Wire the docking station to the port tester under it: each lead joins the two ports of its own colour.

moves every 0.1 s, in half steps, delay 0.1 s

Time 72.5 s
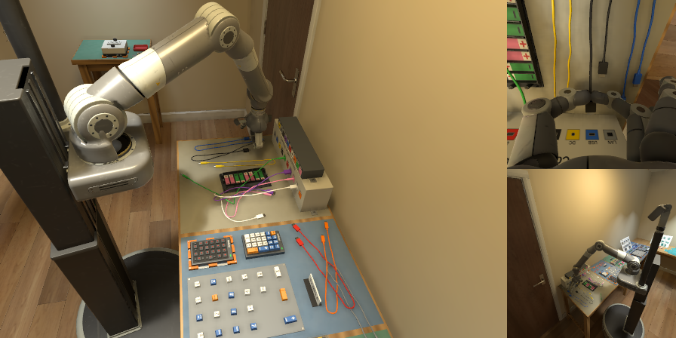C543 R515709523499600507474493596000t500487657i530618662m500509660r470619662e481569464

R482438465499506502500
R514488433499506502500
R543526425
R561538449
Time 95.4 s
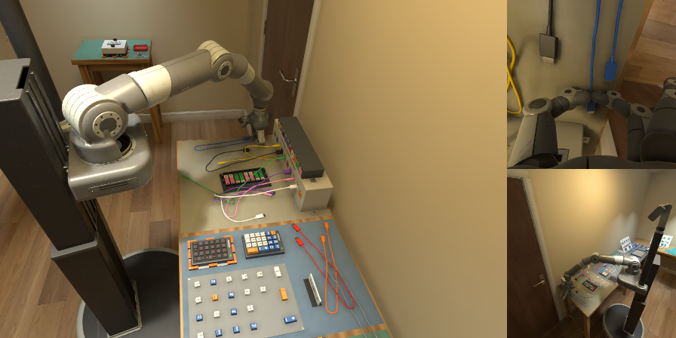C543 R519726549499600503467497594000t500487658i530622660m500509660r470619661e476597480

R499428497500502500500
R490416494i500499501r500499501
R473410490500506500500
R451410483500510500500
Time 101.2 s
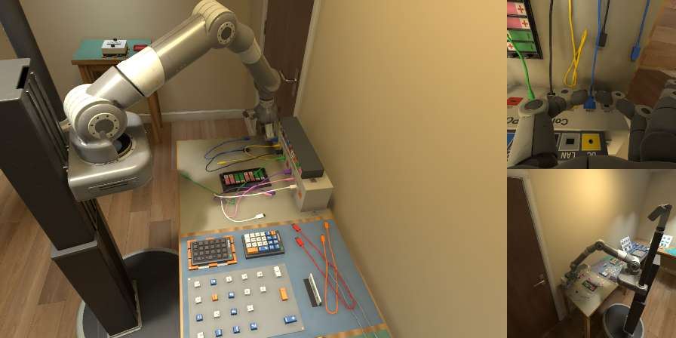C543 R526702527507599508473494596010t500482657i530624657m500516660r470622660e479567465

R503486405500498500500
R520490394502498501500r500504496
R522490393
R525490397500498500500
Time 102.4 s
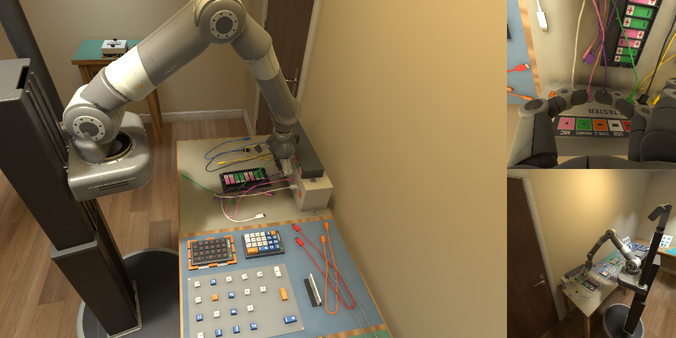C543 R540694461507599510468493595009t500482657i530624657m500515660r470622660e486547422

R534488398500498500500
R534490401501498498500
R536490402
R536490402500498500500
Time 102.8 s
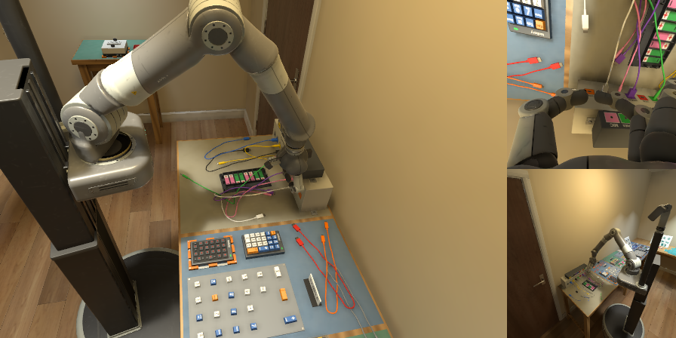C543 R548691438508599511467492594009t500482657i530624657m500515660r470622660e486546405

R536490402500498500500
R539490401501498498500
R540488402
R539488401500498500500
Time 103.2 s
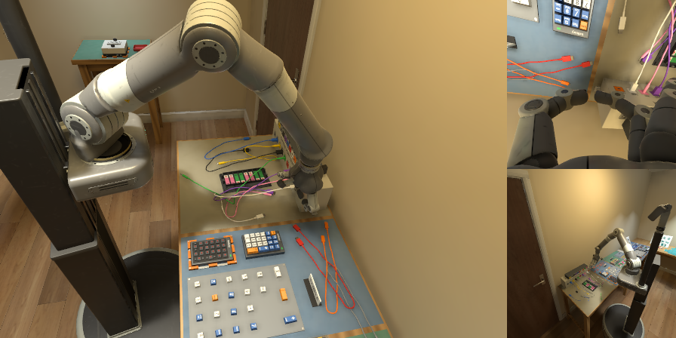C543 R557689417508599512465492593009t500482657i530624657m500515660r470622660e486549391

R540490402500498500500
R542490404501498498500
R542490404
R543488402
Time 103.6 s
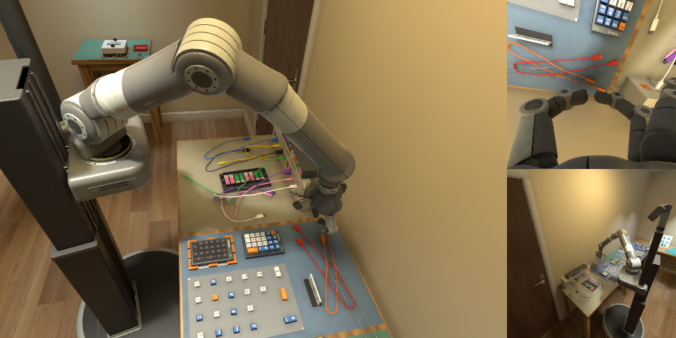C543 R566686395508599513463491593009t500482657i530624657m500515660r470622660e486554378

R544490405501498498500
R544490405
R545490403
R546490404501498498500
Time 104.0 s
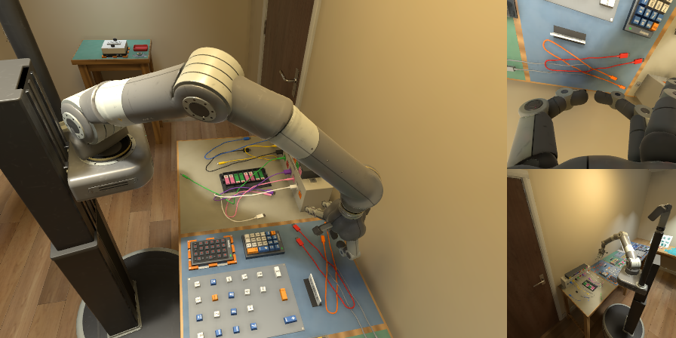C543 R577684373508599514462491592009t500482657i530624658m500515660r470622660e487562369

R548490409
R547490411
R542492418498498499500
R531494439
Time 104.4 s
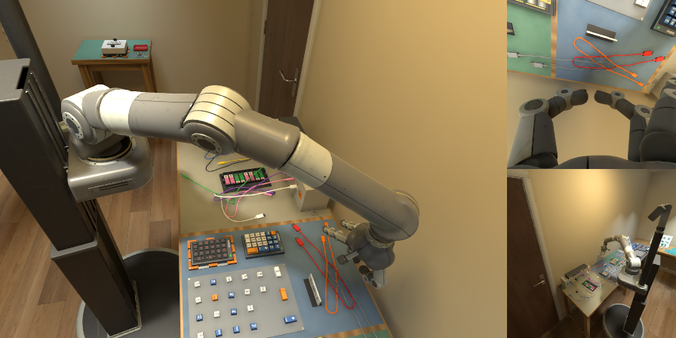C543 R587682353508599515461490591009t500482657i530624658m500515660r470622660e491576364

R522494462
R512496481
hold
hold
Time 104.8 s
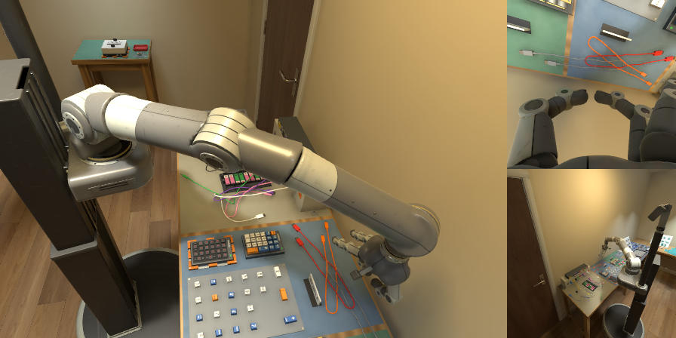C543 R591681346508599515460490591009t500482657i530624658m500515660r470622660e494587364

hold
hold
R500508500e500508500
R500524500e500524500
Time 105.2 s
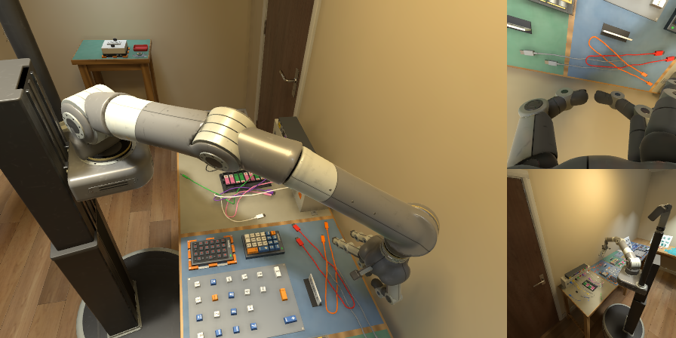C543 R591681346509599514460490591009t500482657i530624658m500515660r470622660e494587364

R500542500e500538500
R502548501e500542500
R500538500e500536500
R500532500e500532500
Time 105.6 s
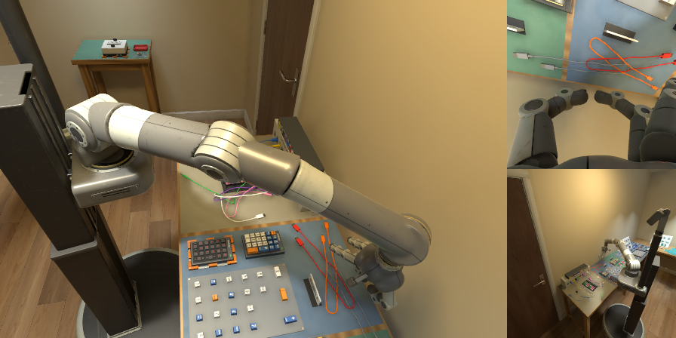C543 R591690346509599514460490591009t500482657i530624658m500515660r470622660e494594364

R500528500e500530500
R500528500e499530502
R500530500e497532501
R499526502e497530501
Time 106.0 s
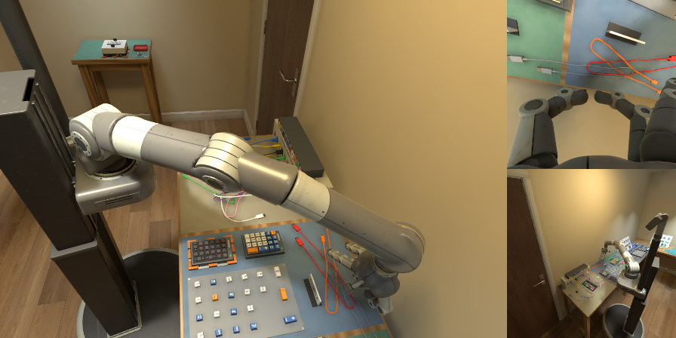C543 R591697346509599514460491591009t500482657i530624658m500515660r470622660e494601364

R500512500e498516503
hold
hold
hold
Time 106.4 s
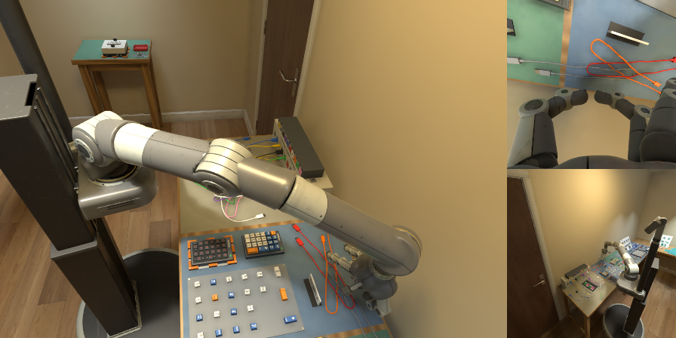C543 R591699346509599514460491591009t500482657i530624658m500515660r470622660e494605364

hold
R500524500500498500500
R498552499
R498576499501498498500
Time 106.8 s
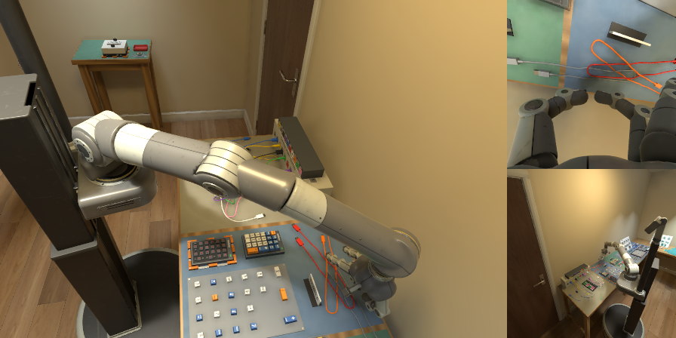C543 R591703346509599514460490591009t500482657i530624658m500515660r470622660e494607364

R498584499501498498500
R498584499500498500500
R502576501
R502554501
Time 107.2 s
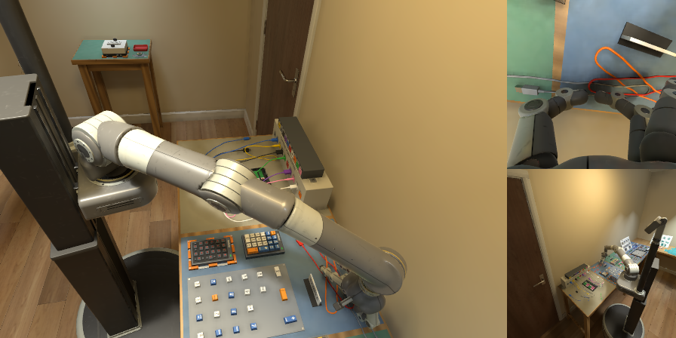C543 R591721345508599515458490590009t500482657i530624658m500515660r470622660e496619364

R500530500
R500512500
Rt500500501
Rt500500501
hold
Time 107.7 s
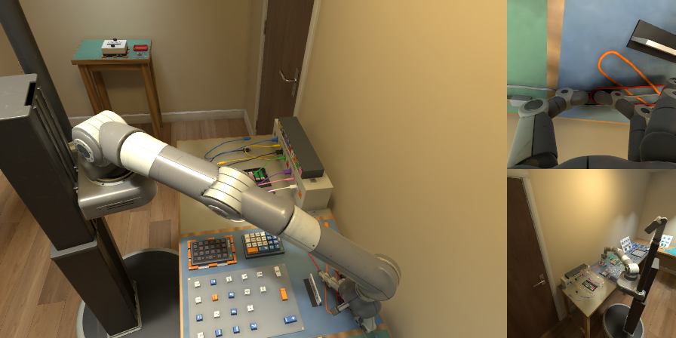C543 R591727345509599515458490590008t500483657i530624658m500515660r470622660e497625365

hold
Rt500504501m500495500r500503497
hold
Rt500504501m500495500
Rt500498500m500495500
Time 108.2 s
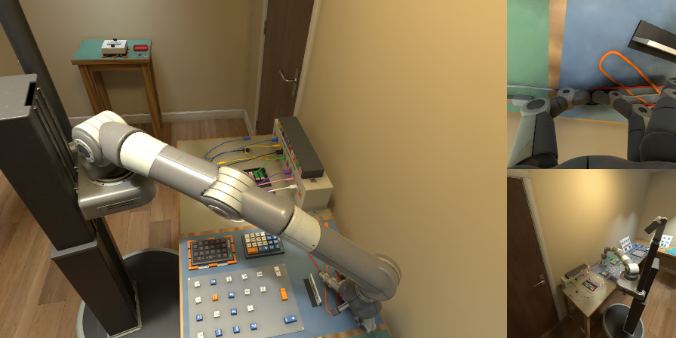C543 R591727345509599514458491590002t500485658i530624658m500511660r470621660e497625365

Rm500495500
Rm500495500
Rt500500501m500498499
Rt500508496i500499501m500488492r500502498
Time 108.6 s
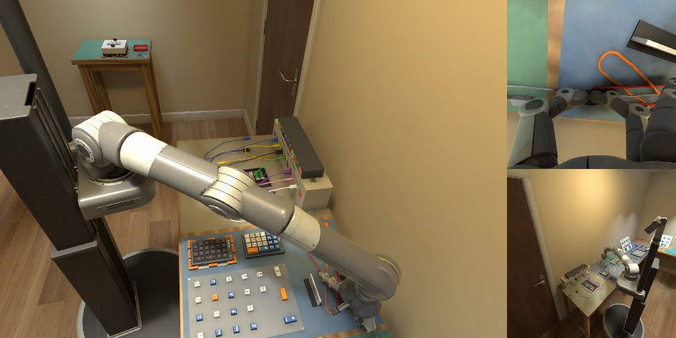C543 R591727345509599514458491590000t500483657i530624658m500507661r470621660e497625365

Rt500516491i500495504m500477483r500498501
Rt500521487i500491507m500472477r500495504
Ri500492506m500472477r500494505
Rt500521487i500492506m500471477r500495503
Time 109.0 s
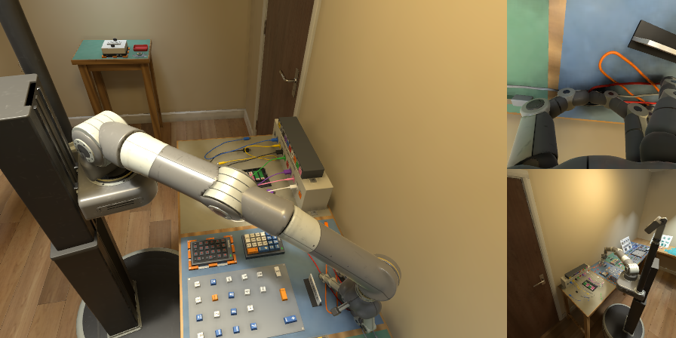C543 R591727345509599514458491590000t500486657i530616664m500504659r470613667e497625365

Ri500492505m500471476r500496502
Ri500492505r500497502
Rt500521486i500492505m500470475r500492505
R497498505i500492505r500492505
